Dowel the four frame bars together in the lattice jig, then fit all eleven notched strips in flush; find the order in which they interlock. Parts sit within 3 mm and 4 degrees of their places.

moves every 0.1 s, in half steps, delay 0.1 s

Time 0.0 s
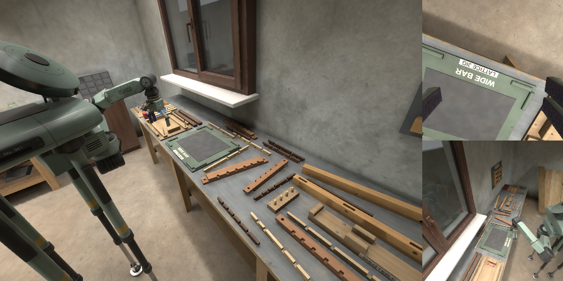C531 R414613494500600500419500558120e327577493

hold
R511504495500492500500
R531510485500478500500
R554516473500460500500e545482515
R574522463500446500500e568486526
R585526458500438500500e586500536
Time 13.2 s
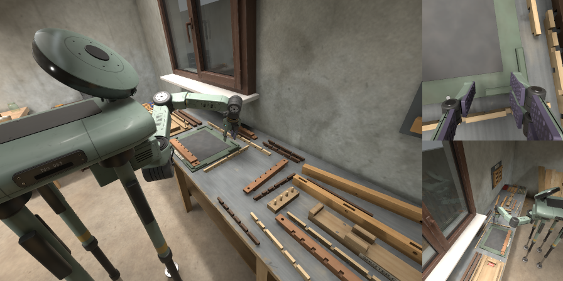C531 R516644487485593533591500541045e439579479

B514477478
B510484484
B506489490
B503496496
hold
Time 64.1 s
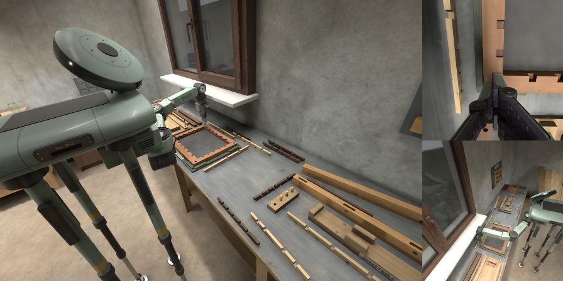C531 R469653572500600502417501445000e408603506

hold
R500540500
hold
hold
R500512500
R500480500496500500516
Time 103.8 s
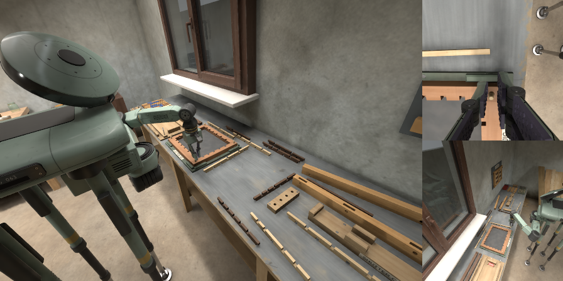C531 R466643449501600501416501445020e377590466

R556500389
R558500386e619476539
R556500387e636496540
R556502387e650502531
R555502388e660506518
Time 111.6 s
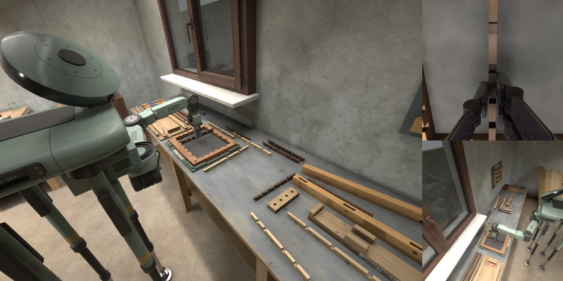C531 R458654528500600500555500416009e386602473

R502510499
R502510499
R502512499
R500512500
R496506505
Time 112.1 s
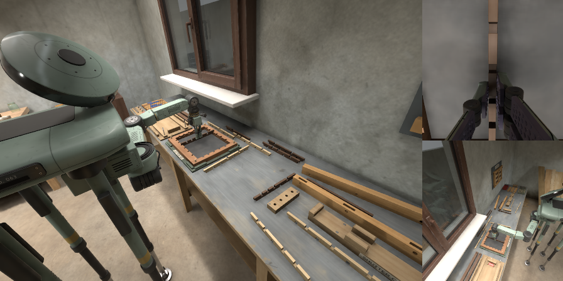C531 R458657528500600500555500416009e386603474

hold
R498500501
R501502497
R504502495
hold
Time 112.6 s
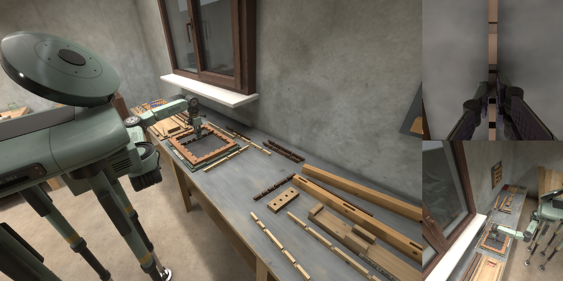C531 R458657528500600501555501416009e386603474

R502502499500500500500
R498502501
R498504504
hold
R500506500
R500506500
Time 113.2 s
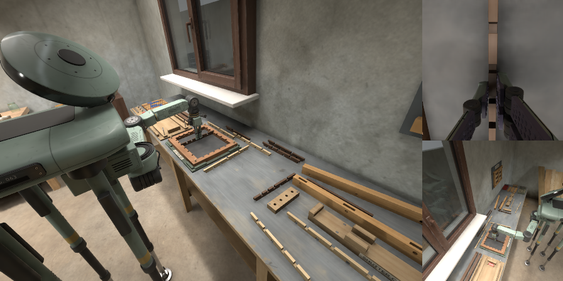C531 R458658528499600500555500416009e386603474

hold
hold
R492502495
R487504491500500500500
R489510493
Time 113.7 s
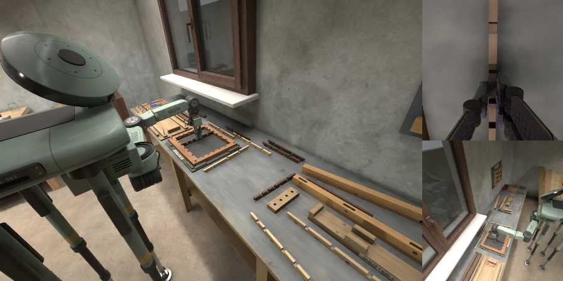C531 R458658527500600501555501416009e385603473

R489516493
R489520493
R489522493
R492520495
R497520499
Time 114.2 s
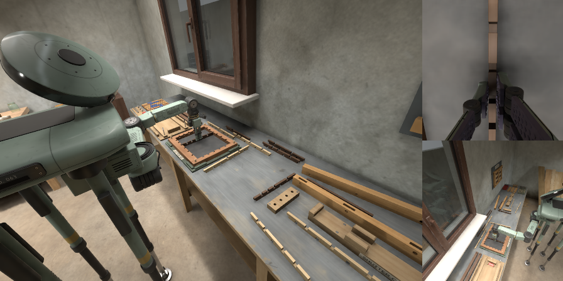C531 R458660527501600502555501416009e384605473

hold
hold
R497508499498500501510
R500504500500500500509
R501502502
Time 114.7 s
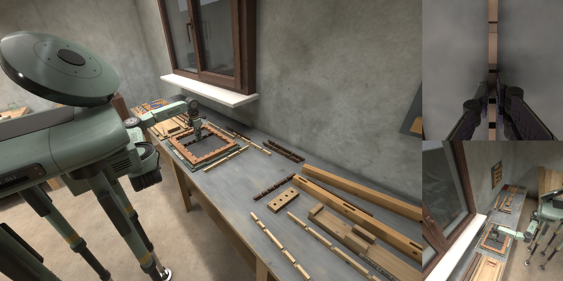C531 R457661527500600501555501416011e384605473

hold
hold
R500498500
hold
hold
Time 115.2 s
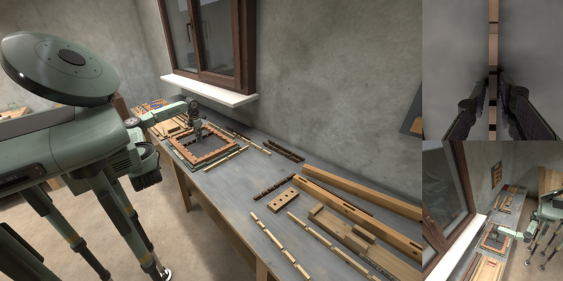C531 R458660528500600501555501416018e385605473

hold
R500474500
R501444494500500500503
R510422475500506500500
R520416450500512500500
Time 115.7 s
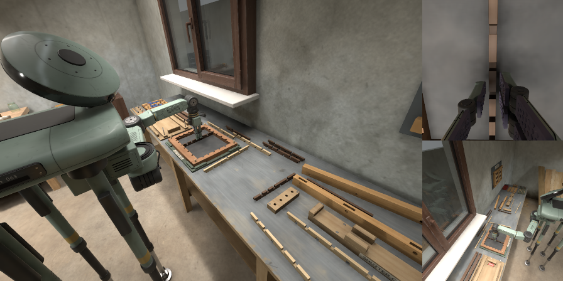C531 R458653527500600502555501416021e385599472

R534446419500520500500e493478493
R545482399500526500500
R550500388498528501500
R549502386498528501500
R550502384497530499500
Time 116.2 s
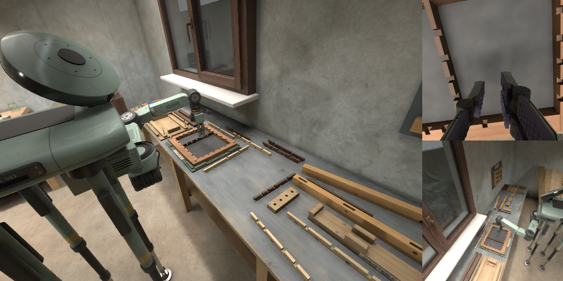C531 R469643502501600502536502407021e384595471

R552502380497530499500
R552502380498530501500
R551502385498530501500
R552502383497530499500
R552502383497530499500
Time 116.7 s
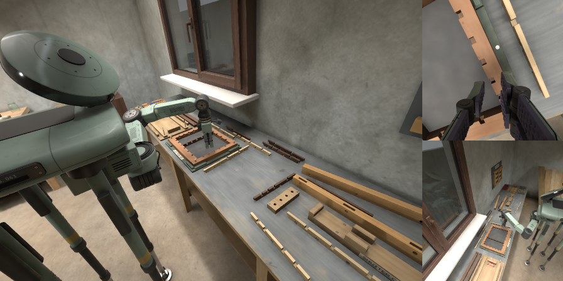C531 R482643471500600502508502400021e394593474

R552500383497530499500
R551500385497528499500
R551502385497528499500
R553502384498530501500
R551500385500528500500
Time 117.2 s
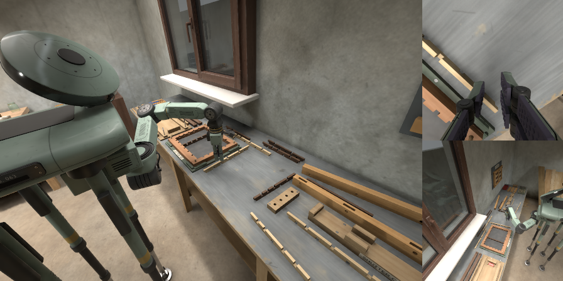C531 R496643440500600501481501402021e417588477

R552500383499530498500
R550500384497530499500e617492483
R552500383497530499500e622494473
R552500383498528501500e623492463
R550500388500528500500
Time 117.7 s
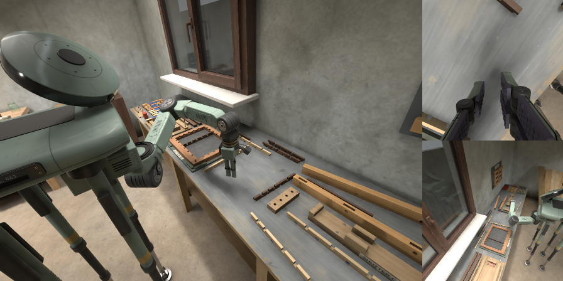C531 R509643408500600501455501411021e449584471

R551500385499530498500
R551500385499530498500e612504437
R551500385499528498500e614528433
R549500386497528499500e607532426
R551502385497528499500e597518413
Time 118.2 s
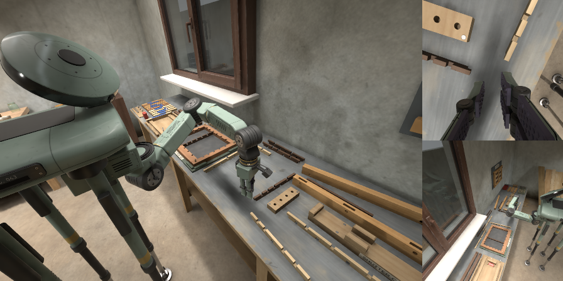C531 R523643377500600501433500426021e480587452

R552502387499528498500e584508405
R551500385499530498500
R549504389499528498500
R544524401499526498500
R539544419499522498500
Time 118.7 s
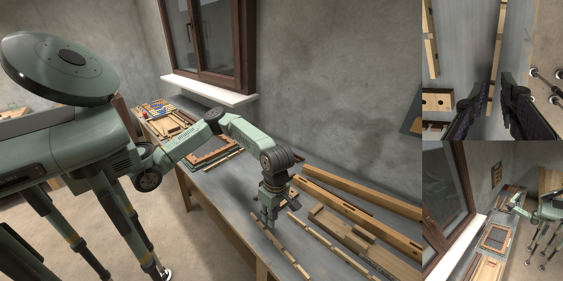C531 R536644346499600500416500446021e500590425

R525552454499512498500
R509550485
R501530502
R501510502
R501500502
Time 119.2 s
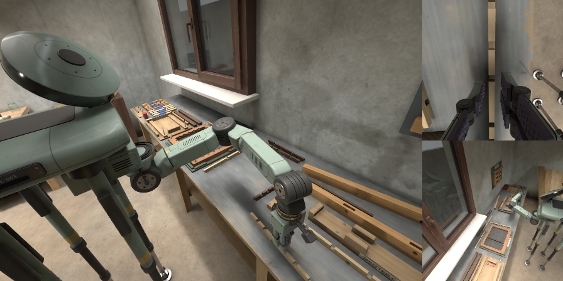C531 R540655337500600500412500453021e504595420

hold
hold
R501500502
hold
R501500502
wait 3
R502516499
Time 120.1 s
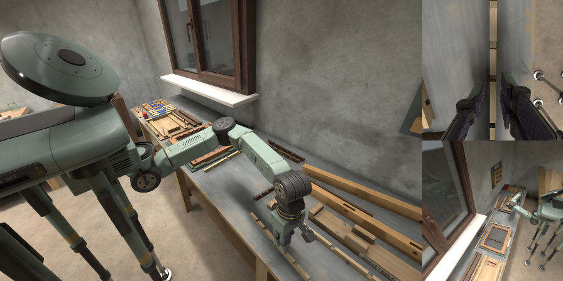C531 R540655338500600500412500453021e503595420

R502532499
R500538500
R500532500
R500526500
R499516498
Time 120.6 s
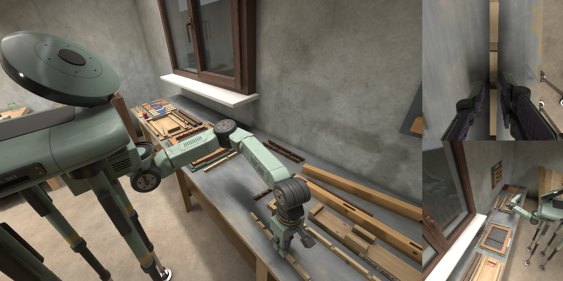C531 R540663338500600500412500453021e504599420

R499508498
hold
hold
R500500500500500500479
hold
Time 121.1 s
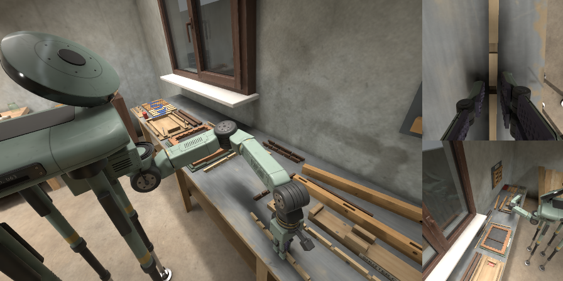C531 R540664338500600500412500453020e504599420

hold
hold
hold
hold
hold
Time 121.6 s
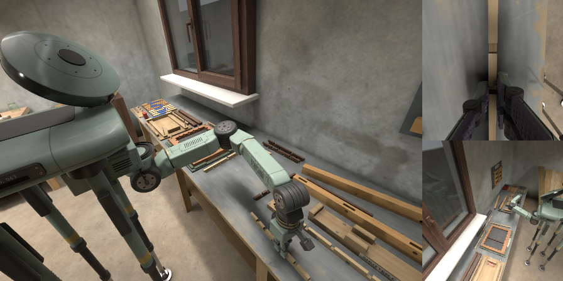C531 R540664338500600500412500453009e504599420

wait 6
R499498498
hold
hold
hold
R500474500
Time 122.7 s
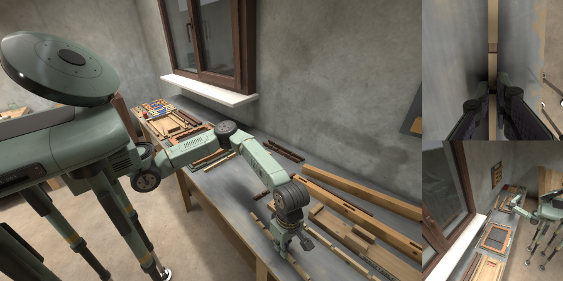C531 R540664337500600500412500453009e504599420

R500442500
R499410506
R493394516
R481414549
R467454587
